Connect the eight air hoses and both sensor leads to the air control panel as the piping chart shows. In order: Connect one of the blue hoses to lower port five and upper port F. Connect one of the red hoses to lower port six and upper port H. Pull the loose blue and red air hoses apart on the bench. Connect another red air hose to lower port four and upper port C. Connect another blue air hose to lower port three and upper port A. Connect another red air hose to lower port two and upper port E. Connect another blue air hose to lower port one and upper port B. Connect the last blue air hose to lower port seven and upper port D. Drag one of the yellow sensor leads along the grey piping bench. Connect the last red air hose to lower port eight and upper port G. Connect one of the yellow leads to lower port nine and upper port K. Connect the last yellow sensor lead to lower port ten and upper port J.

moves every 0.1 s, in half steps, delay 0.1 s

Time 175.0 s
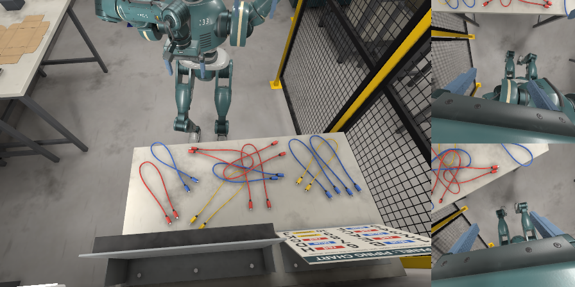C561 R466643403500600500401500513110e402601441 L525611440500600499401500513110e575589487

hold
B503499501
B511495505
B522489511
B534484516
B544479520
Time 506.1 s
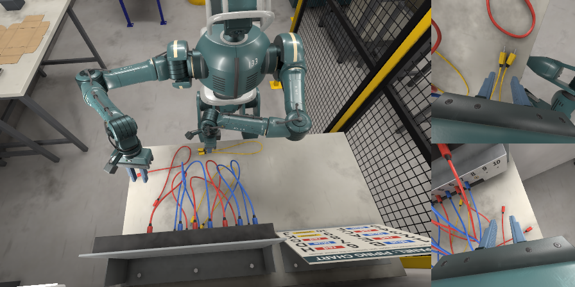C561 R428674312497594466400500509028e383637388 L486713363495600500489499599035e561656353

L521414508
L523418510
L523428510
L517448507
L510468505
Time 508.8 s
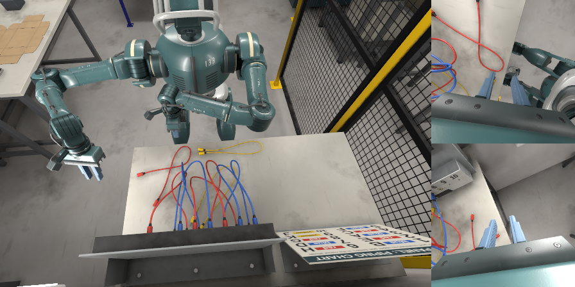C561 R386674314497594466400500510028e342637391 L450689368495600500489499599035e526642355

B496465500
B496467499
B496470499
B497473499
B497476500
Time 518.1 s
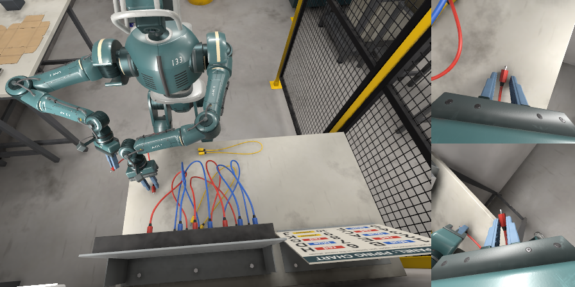C561 R384709339501589454416526548014e314646391 L428722319524590464404517479028e485661358

L500500500500498500472
hold
L500500500500500500500
hold
L500500500
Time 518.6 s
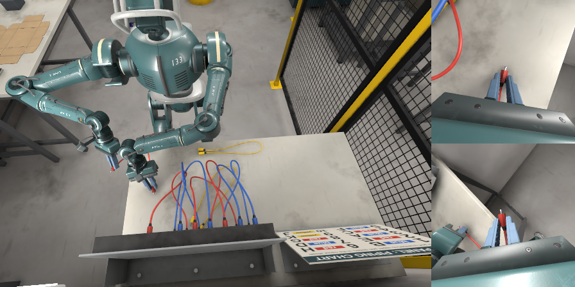C561 R384709339501589454416526548014e314646391 L428722319524590464404517479014e485661358

hold
hold
L500476500
R502498498 L500450500e506468494
R513486487498496496500 L504416494500502502500e513448491
R530468470495490492500 L509396493500504504500
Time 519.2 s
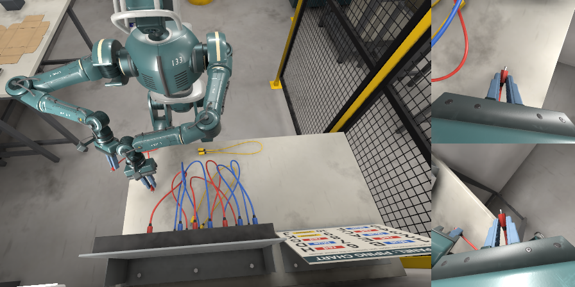C561 R384709339501589454416526548014e314646390 L428715319524590463404517479014e485658358

R552446450491482485500 L511380489498504506500
R567432437489476479500 L513376485498504506500
R575424427490472475500e520476469 L519374481497506508500
R580426421490472471500e527476464 L528380476497506508500
R586442416490470469500 L549392465497506508500
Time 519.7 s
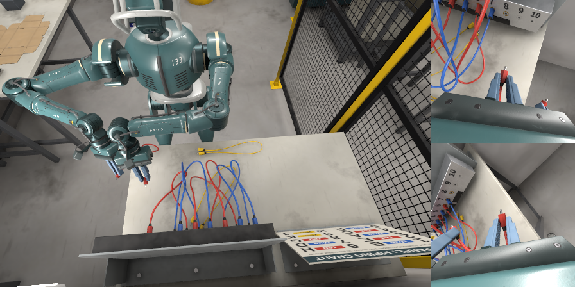C561 R400693324525583450415543529014e317642385 L431684315516591461402510483014e492643356

R592466414492468469500 L566406452499506508500e558454506
R592498412494468470500 L578418441499506508500
R592524414494470470500 L577424433497506508500
R586544418496472470500 L564436422498506506500
R580552421498476472500 L544450413498506506500
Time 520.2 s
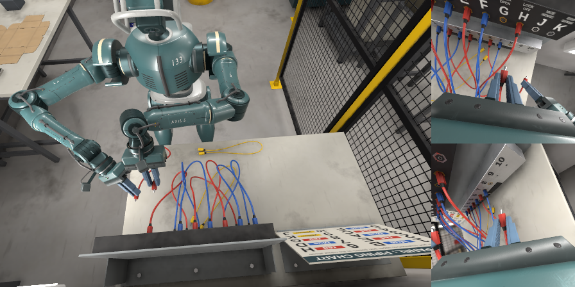C561 R424690302559569458425566504014e328644370 L449661301507591459401502489014e506632358

R569552427500480478500 L526490422
R563548434499486486500 L512528437
R552542444 L506552450
R544538451 L503554458
R533530462500500500500 L502544468
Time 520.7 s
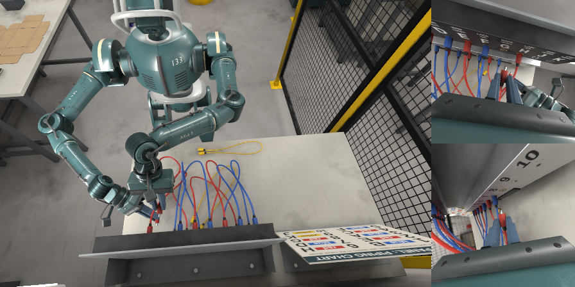C561 R441702284573559467436576494014e347659358 L455663284504591459400500491014e503633357

R524524472 L500534478
R513516483 L499520486
R507508490 L501512492
R502504496
hold
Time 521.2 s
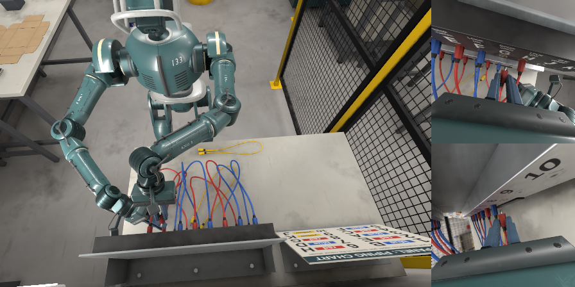C561 R445706279573559467436576494014e357664355 L455670279504591459400500491014e500637357

hold
hold
R493506491 L509502489
R485512481500502500500 L518504477500498502500
R489510479 L516504477
R497502484 L507500482
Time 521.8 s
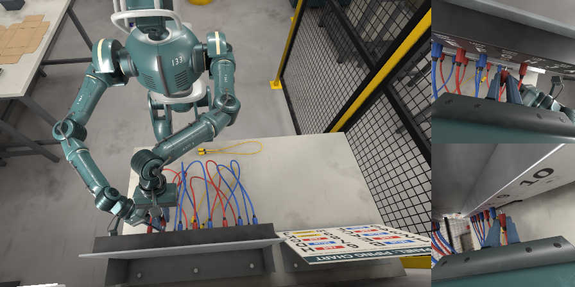C561 R444707277573559467436577495014e358665355 L457670277504591459400500490014e500637357

R499498484498500500500 L501498486
R499498484 L501498484
R499500488 L501500488
hold
hold
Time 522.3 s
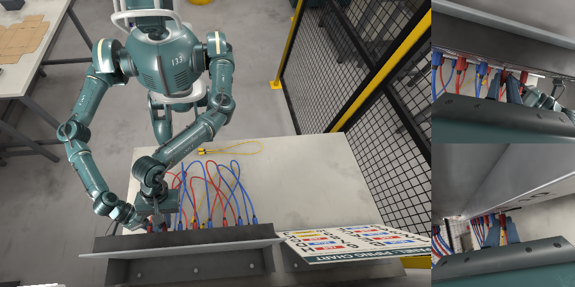C561 R444707274574559467436577494014e361666354 L458670274503591459400499490014e496637357

R499500486496504500500 L503500488496498500500
R500500478496506500500 L503498484494498500500
R498498474494506498500 L503498480494498500500
R496498472494506498500 L506498478494498500500
R496496472494508500500 L506498478492498499500
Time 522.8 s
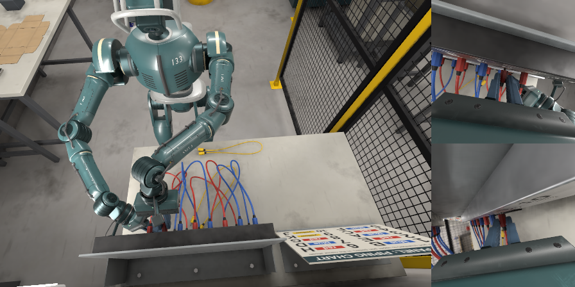C561 R444707273573559465436577494014e362666354 L458670273504591459401499489014e494637357

R496496478
Re500492498
R496496478494506498500 L505500486
hold
hold
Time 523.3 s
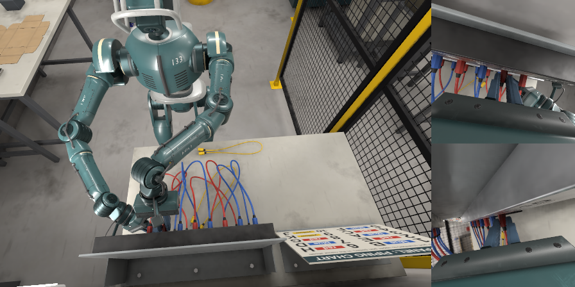C561 R444707272573558465436577494014e362666353 L458670272504590457401499489014e494637357

R497498492498504500500 L502500496498500500500
R498500504500502500500 L500500504e518494499
R499500508500500500500 L500500506500500500500
hold
hold
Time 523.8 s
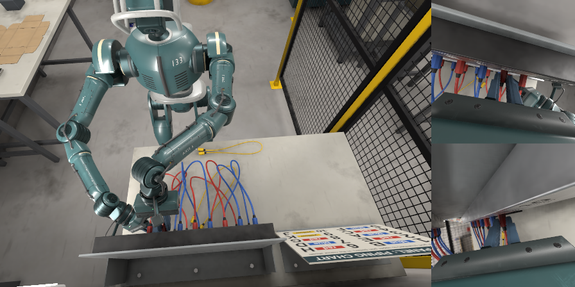C561 R444707272573558464436577494014e361665353 L458670272504590456401499489014e496636357

R500502506500498500514 L500498506502500500514
hold
R498498504 L500498504
hold
R498500500 L500498502
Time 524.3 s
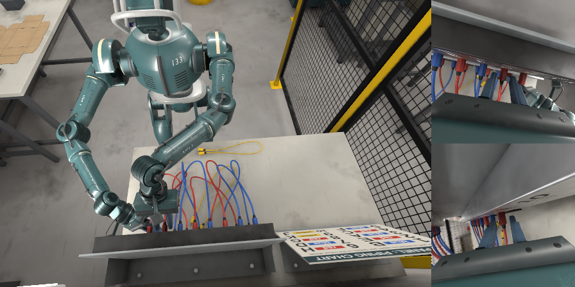C561 R444707273573558465436577494028e361666354 L458670273504590457401499489028e496636357

R489492507 L497482516
R479482517 L497464536500502500500
R466472524 L501456570502512498500
R458468527 L505460601506526498500
R452462529e442472520 L512470621510536497500e595492517
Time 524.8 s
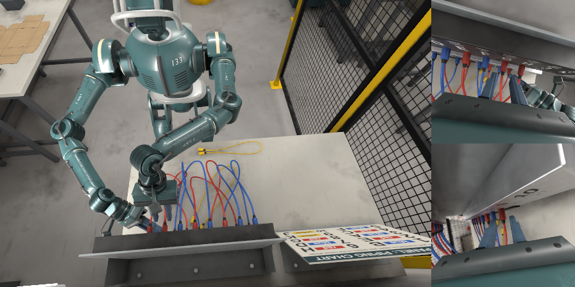C561 R440704276573558464436577494028e354664356 L457664280503590457400500492028e503634357

R446458528 L515480629511542493500e589496520
R440458530500502504500 L523488634511544491500e586498526
R433468533501504510500 L529494634513546491500
R425482541500508522500 L537498633513546491500
R415494544500514532500 L541504631511546489500
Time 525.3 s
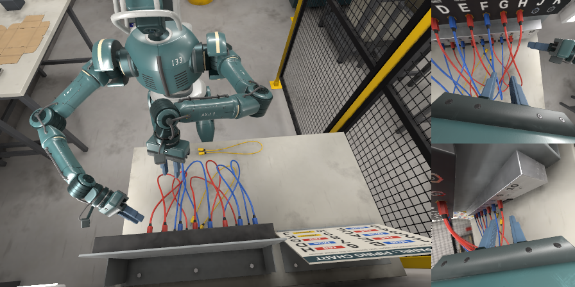C561 R425694283570561463433574495028e339656363 L461659313494594465404504528028e526634363

R410500548499516540500 L541512629509546489500e568508537
R410502550501516542500 L539524625509548487500e565494543
R408504550503516542500 L536550613509552485500e561500542
R406504550503518540500 L531580598507554484500
R406504552505518540500 L521606574507552484500
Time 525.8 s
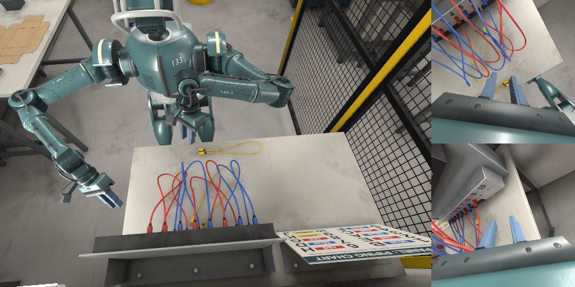C561 R401694296541580455412548505028e325644374 L471664346491597475426510566028e544635373

R408502552507516543500 L514620551505548486500
R410502550507516541500e482478529 L509626537503546486500
R416500548507516539500 L508626531501544488500
R431500539508512531500 L506620528499542488500
R450500529506510523500 L504608524497538490500
